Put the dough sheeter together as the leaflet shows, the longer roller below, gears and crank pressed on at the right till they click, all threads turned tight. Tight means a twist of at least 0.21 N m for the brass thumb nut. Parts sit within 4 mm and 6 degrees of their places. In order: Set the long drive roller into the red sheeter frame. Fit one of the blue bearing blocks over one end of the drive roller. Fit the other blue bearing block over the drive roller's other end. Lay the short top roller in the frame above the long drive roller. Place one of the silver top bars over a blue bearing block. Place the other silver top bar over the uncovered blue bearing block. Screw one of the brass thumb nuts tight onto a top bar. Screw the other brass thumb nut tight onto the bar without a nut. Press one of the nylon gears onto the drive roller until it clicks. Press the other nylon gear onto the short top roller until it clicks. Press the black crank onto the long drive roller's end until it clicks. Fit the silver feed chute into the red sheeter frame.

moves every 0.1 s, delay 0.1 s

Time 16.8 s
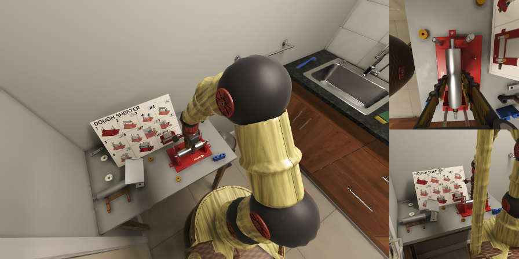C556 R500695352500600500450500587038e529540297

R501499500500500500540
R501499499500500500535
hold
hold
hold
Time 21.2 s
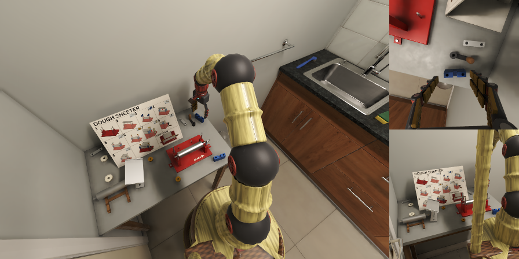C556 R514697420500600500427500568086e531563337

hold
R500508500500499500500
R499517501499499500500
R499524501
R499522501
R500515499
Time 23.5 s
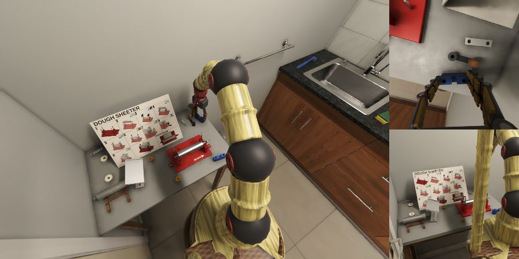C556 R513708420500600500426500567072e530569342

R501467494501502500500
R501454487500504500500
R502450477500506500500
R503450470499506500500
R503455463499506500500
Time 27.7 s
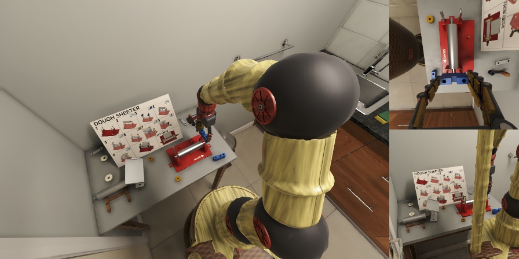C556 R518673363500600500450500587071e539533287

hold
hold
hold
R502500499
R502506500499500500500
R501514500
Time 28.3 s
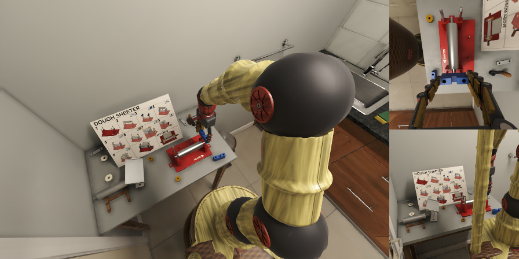C556 R518674363500600500450500587071e539534288

R501520500
R501521499
R501516499
R501511498
R502506499
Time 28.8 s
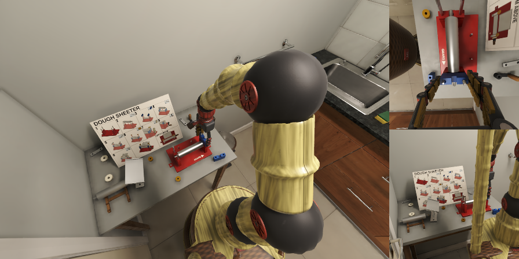C556 R518684363501600499450501587071e537537294

R502503499500499500500
hold
hold
R501499499
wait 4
R501500500
hold
hold
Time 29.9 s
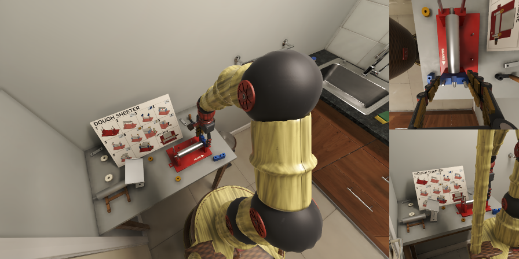C556 R518686363500600499450501586071e537538296

R501498499
hold
hold
hold
hold
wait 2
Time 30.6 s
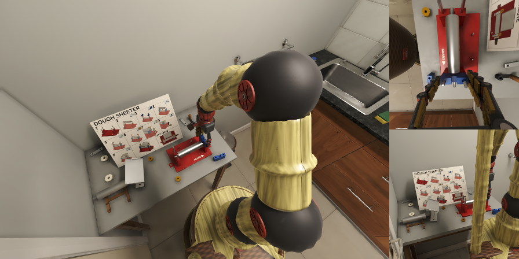C556 R518686363501600499450501586071e537538296

hold
R501499499500500500514
hold
hold
hold
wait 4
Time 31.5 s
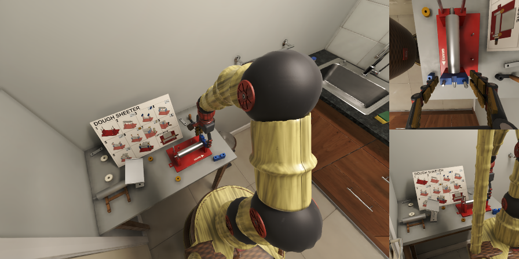C556 R518686363501600499450501586086e537538296

R501496499
R501489500
R501480499500498501500
R501469496500489501500
R502465490500480500500
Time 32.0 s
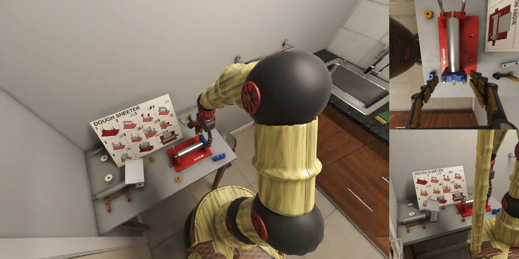C556 R518681362500600499448501585086e538536293

R507470478500472500500
R513482468500468500500
R521496463500467500500
R528507466500467500500
R533516476500467500500
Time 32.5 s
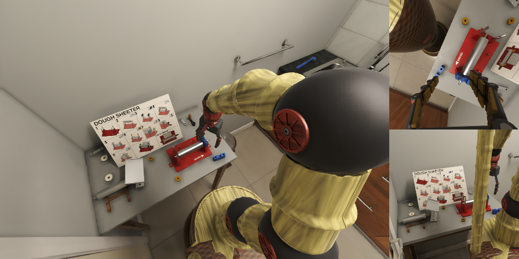C555 R524671350500600500412500548086e543531276

R535522486500466499500
R534528497500466499500
R530533503500467499500
R522536506500468499500
R514536505501471499500
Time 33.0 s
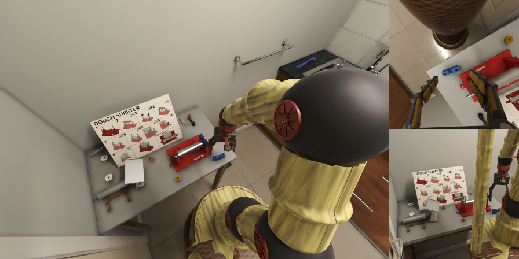C555 R539685346499600499401499490086e545533279

R507530502501479499500
R503522500501488499500
R501510500
hold
R501499500
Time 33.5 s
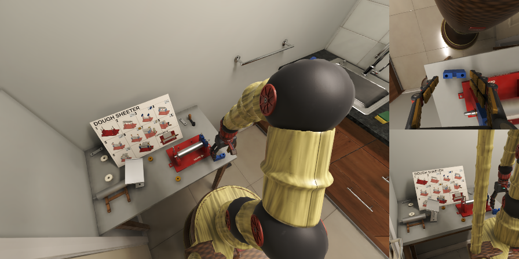C556 R542697347500600500407500464086e545539292

hold
hold
hold
hold
R499507499
R499515499
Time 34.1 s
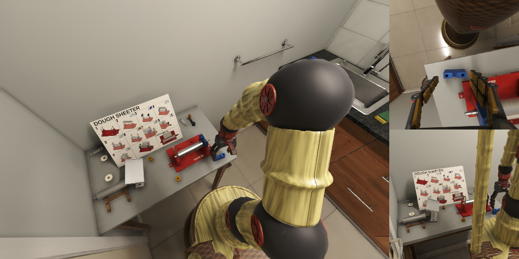C556 R542697347500600500407500464086e545539292

R499521499
R500519500
R500514499
R500507499
hold
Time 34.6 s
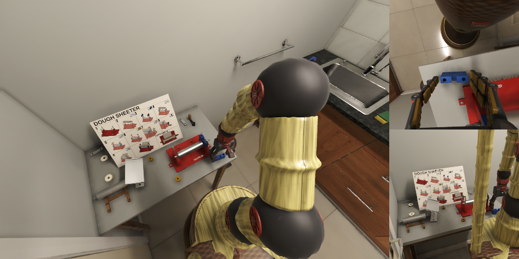C556 R541706347500600500407500464086e544543300

R501500499
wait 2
R500498499500500500460
R500498499500500500460
R501498499500500500460
R501499499
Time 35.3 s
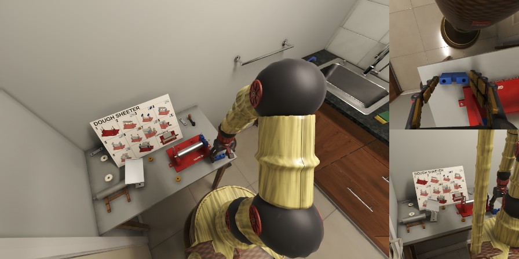C556 R541707347500600500407500464086e544544301

hold
R500499499500500500460
R500498500500500500460
R501498500500500500490
R501499499500500500490
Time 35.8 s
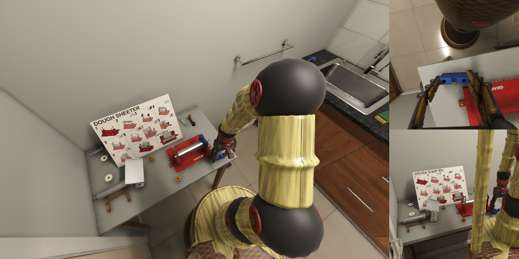C556 R541707347500600500407500464072e544544301

R501499499500500500490
R500497499
R499487498500503500500
R496475496500507500500
R489463490500514500500
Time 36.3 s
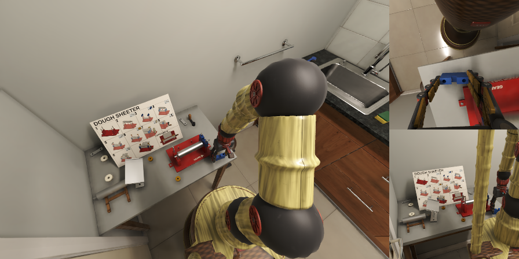C556 R541706346500600499406500466071e544543299

R480455484500522500500
R472453481500527501500
R466455481499528501500
R462459483499528501500
R459462486499528501500
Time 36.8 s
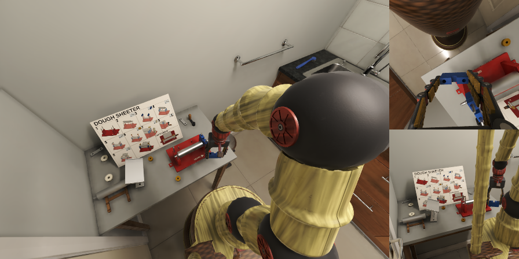C555 R530685340501600501400501503071e543533276

R455464490499528502500
R452466494498528502500
R450469499498528502500
R449472503499528502500
R447476507499528502500
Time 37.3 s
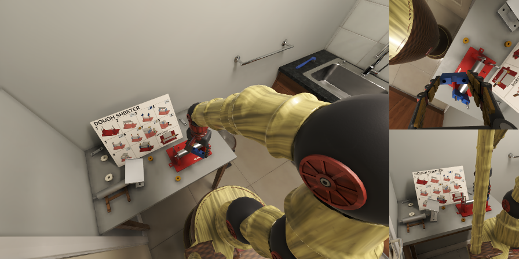C555 R507667336501600500414501550071e544530266

R448483509499528502500
R453495511499526502500
R462507511500522501500
R478512506500514501500
R492510502
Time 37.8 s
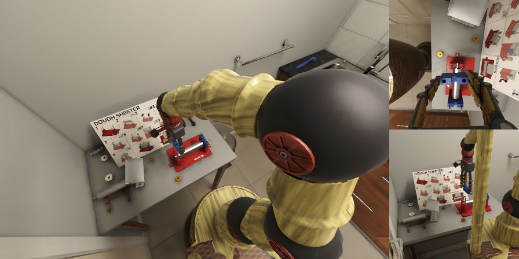C555 R482663341501600499447501585071e534531277

R500504499
hold
hold
R500499500500501500500
hold
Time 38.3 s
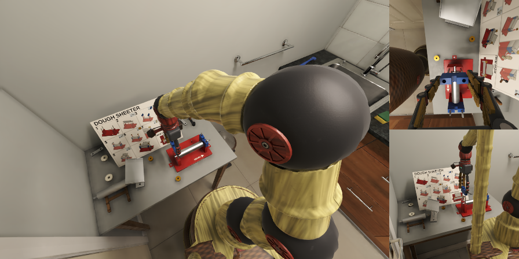C555 R481665341500600500449500586071e533531277

hold
hold
hold
hold
hold
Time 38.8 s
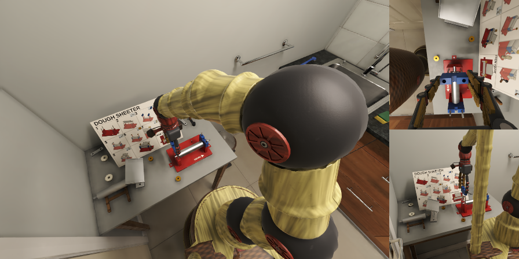C555 R481665341500600500450500587071e534531277

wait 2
R501499500
R502501502
R502503503
R501504502
R501504500
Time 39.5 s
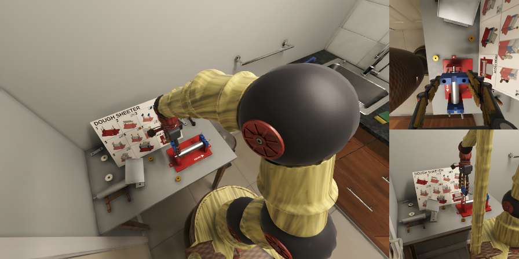C555 R481667342500600499450501587071e533532278

R501504499
R502504499
R502504499
R502505499
R501505499
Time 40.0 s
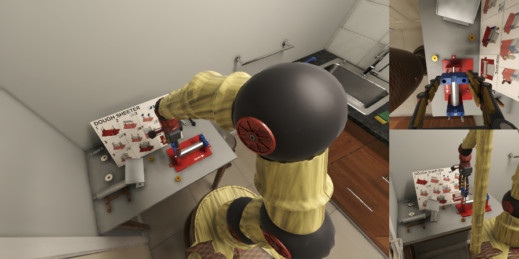C555 R481670342500600500450501587071e532532280

R501504499
R501504499
R502504499
R502504499
R501503500
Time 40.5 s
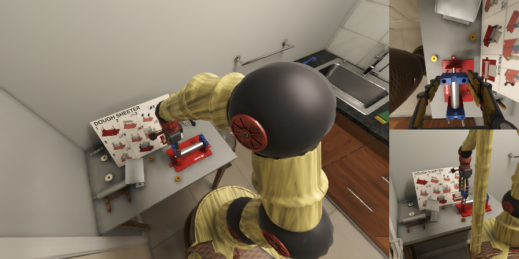C555 R481673342500600500450500587071e530533282

hold
hold
hold
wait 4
R502505500
R502513500501500499500
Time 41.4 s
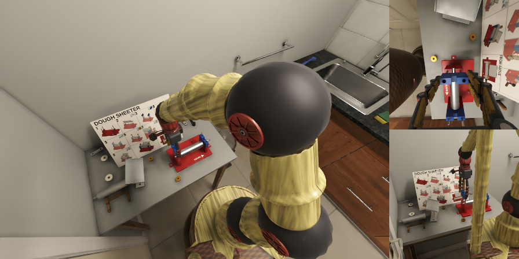C555 R481674342500600500450500587071e530533282

R502520499
R501521499
R502517499
R502511499
R502506499
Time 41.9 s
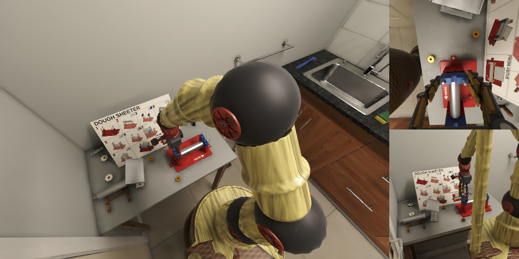C556 R481684342501600500450501587071e526536287

R502503499
hold
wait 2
R501499500500500500512
hold
hold
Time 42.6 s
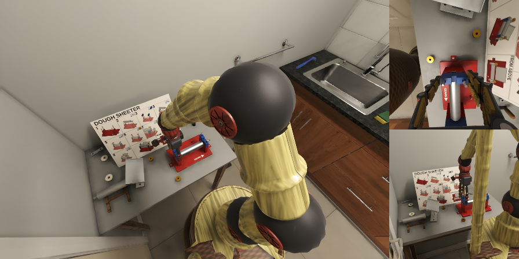C555 R481685342501600500450500587071e525537288

hold
hold
hold
hold
hold
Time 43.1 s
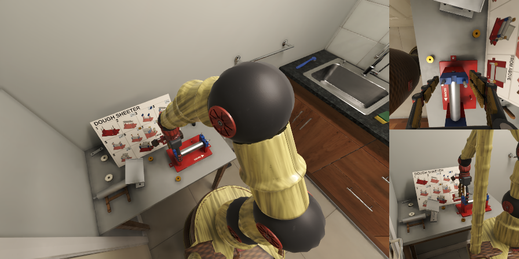C555 R481686342501600500450500587084e525537288

R501493499
R501483499
R494474495
R480469489
R466473481
R455483477
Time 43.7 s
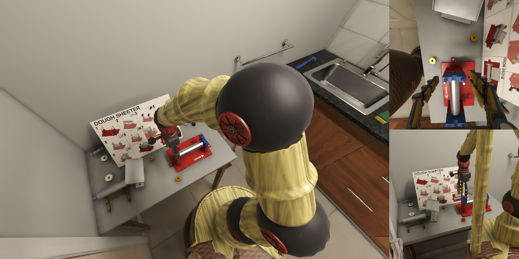C556 R477677340501600501450500587084e527535283

R450493474499500500500
R448499473
R448501473
R449504472
R449506472
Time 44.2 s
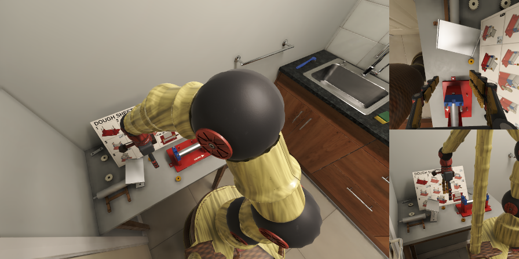C555 R452673328502600501450500587084e518536281

R449508472499501502500
R449509473
R450511474
R450514474
R451517474
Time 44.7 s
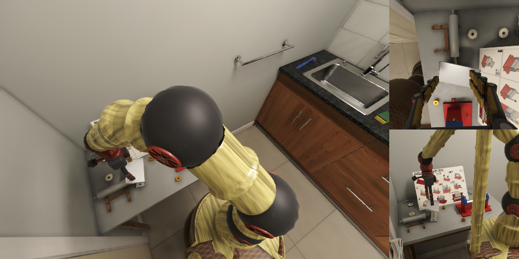C555 R426678314502600501451500587084e501542281

R454521475
R458526477499500502500
R468528482
R481525489
R492517495
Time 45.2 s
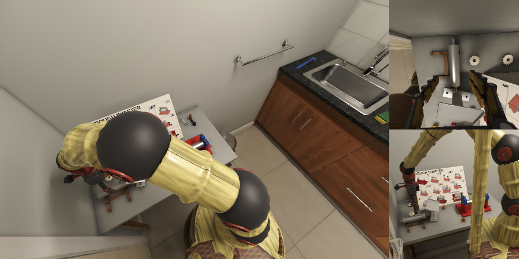C555 R404690303502600500451501587084e483553280

R499508498
hold
hold
hold
hold
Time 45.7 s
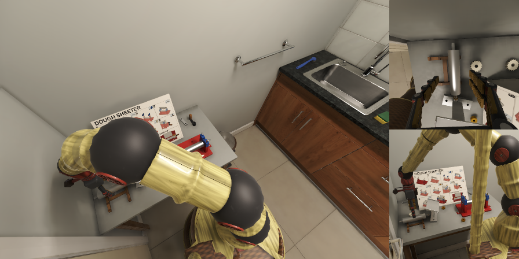C555 R402695301500600500451500587084e479556280

R501506500500499500468
R501513501
R502519501
R501519500
R501519499
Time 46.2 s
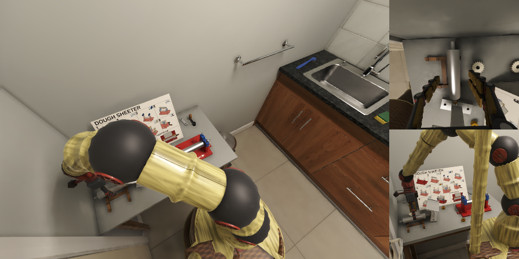C555 R402701302501600500450501587076e477559281

R502517499
R501510499
R501504500
hold
hold
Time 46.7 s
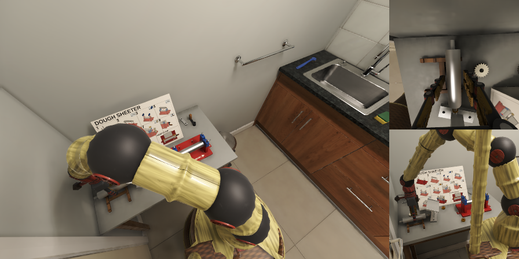C555 R402708302500600500450501587052e474563282

hold
R501498499500500501460
R501498499500500501460
R501498499500500500460
hold
hold
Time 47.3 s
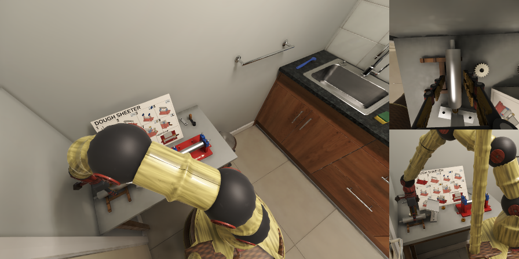C555 R402708302500600500450500587052e474563282

R502499500500500500460
R502498500500500500460
R502498500500500500490
R501498499500500500490
R501498499500500500490
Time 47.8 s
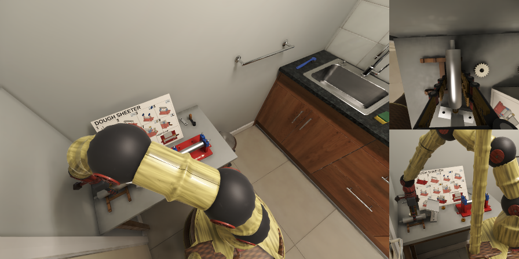C555 R402708302500600499450501587037e474563282

R501497499
R502489499
R502479500
R504464501
R509454503
